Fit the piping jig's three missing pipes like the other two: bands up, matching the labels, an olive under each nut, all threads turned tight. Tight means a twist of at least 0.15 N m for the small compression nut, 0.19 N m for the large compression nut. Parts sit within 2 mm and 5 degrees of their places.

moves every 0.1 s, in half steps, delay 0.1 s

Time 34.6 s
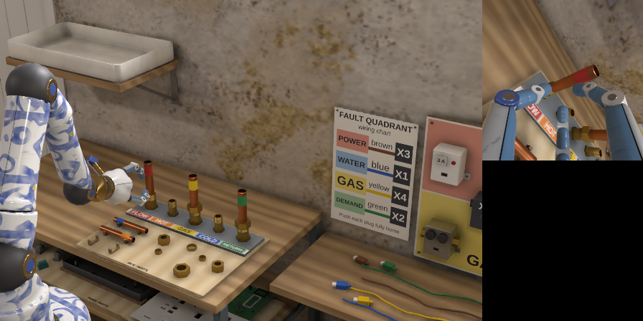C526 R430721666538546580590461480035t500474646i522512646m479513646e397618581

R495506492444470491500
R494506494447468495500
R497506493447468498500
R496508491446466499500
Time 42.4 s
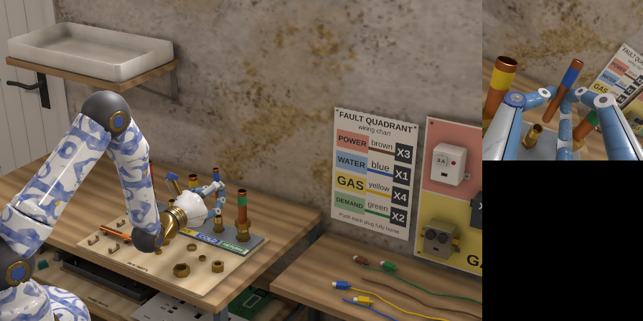C526 R484714643561500579579501439008t500482646i509506643m498507645e433634580

R498524499505500508500
R498520499503500507500
R499518502501500506500
R500516500
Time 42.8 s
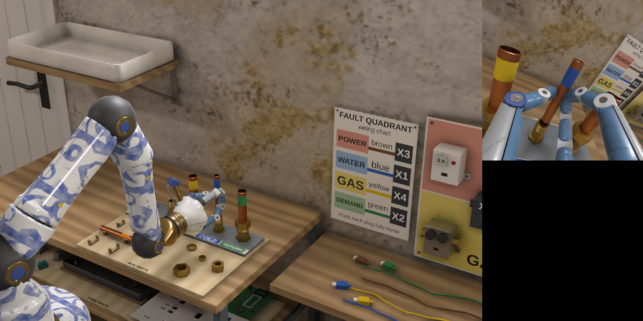C526 R483718644561501579579506439008t500482646i509506643m498507645e435637582

R500514500
R498516499
R498518499
R500514500
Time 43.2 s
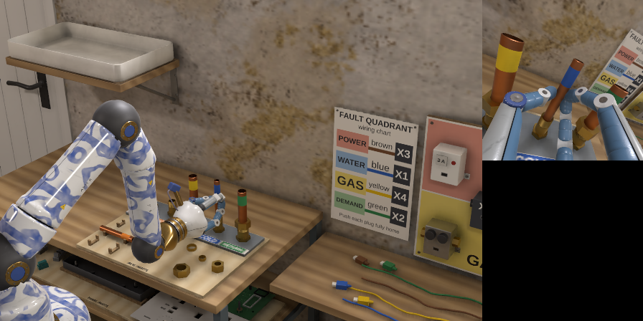C526 R483722643561502579579507439008t500482646i509506643m498507645e437640583

R500510500
R500504500
R500502500
hold
hold
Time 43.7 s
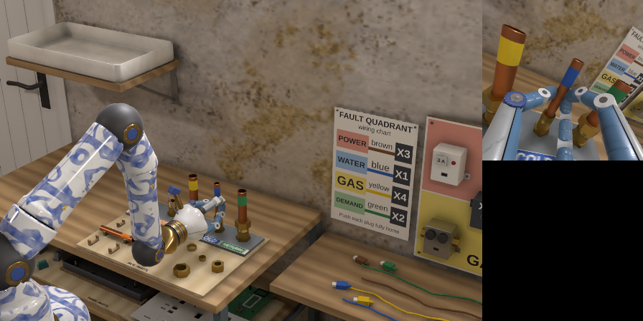C526 R483723643561501579579507439008t500482646i509506643m498507645e438642584

Rt500511495i491494494m510490492
R500500500t500499500i499500500m501500500
Ri501500500m499500500
Rt500499500i501501500m498501500
Rt500499499i501501499
R498500499t500498500i502501500m498501500
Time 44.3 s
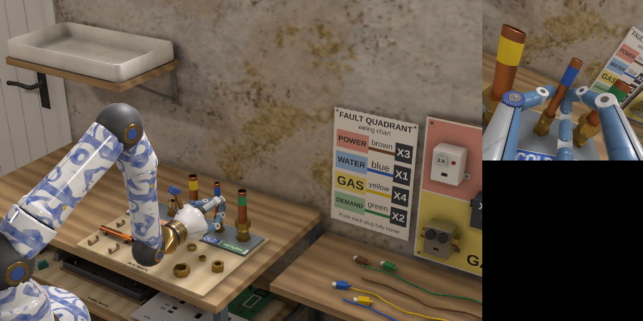C526 R483723643561502579579507439013t500479647i511507644m497508645e438642584

R492498490t500492499i508504501m486505500
R485496479498500503500t500497500i505502502m485504500
R479494473493502515500t500496500i507503502m485504501
R475496475486504527500t500500501i505502502
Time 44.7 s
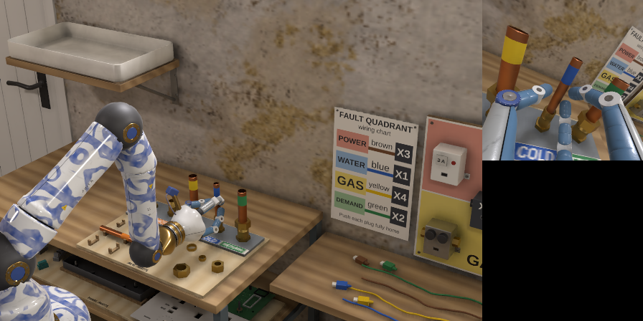C526 R482723641561503579579507439026t500474646i516510644m487511645e438641583

R477500484478506538500t500501500m495501501
R479504492474510550500m498500501
R475504499473514554500t500501500
R468502502473516554500
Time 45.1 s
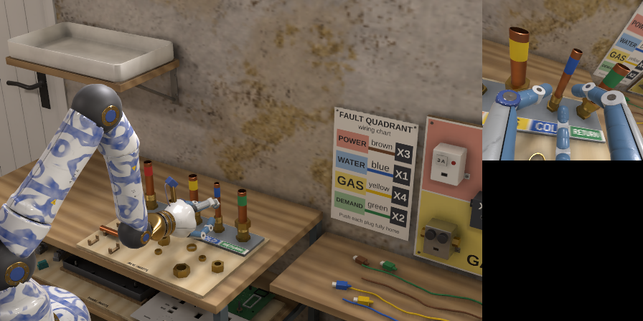C526 R477724637560530574572519434034t500475646i521512646m479513646e428626574

R465502504473520554500
R460504503476524553500
R456504506478526550500i501501501
R456504506480526544500
